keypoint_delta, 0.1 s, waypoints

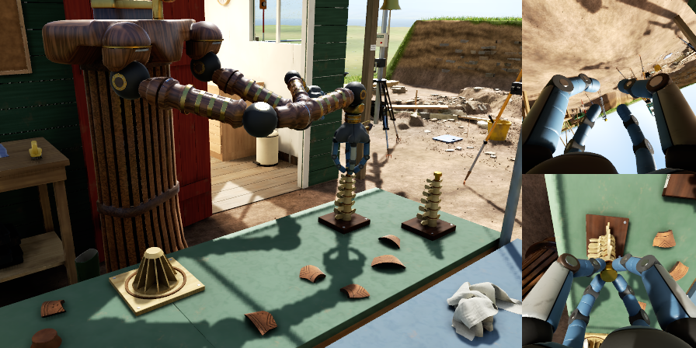R 334 539 1624, 0 100 0, -5 0 -100, 23, tips 0 -21 178, 21 0 179, 0 21 178, -21 0 179. L 328 464 2355, 62 64 45, -70 20 68, 48, tips 0 34 179, 34 0 179, 0 -34 179, -34 0 179. Base. Camera 769, 0 33 95, 100 0 0

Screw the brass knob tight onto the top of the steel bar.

R499500500515500480486500518t500511494i481501489m497484491r519498489 L500500500503499497497501503t500500500i500500500m500500500r501500500 B500500500
